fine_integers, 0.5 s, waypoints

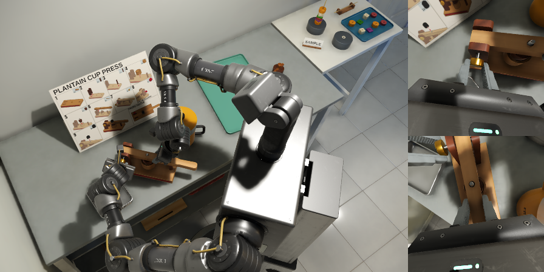R 437 -160 100, 47 3 -88, 6 -100 0, 28. L 562 -94 92, 25 -59 -77, -96 -7 -26, 26. Base. Camera 119 506 1435, 10 -52 -85, -96 -27 5
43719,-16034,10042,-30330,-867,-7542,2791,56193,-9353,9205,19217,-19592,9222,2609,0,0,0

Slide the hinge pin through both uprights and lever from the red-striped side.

43734,-16029,10021,-30310,-869,-7557,0,56230,-10543,9192,19208,-19609,9210,0,-11,0,1
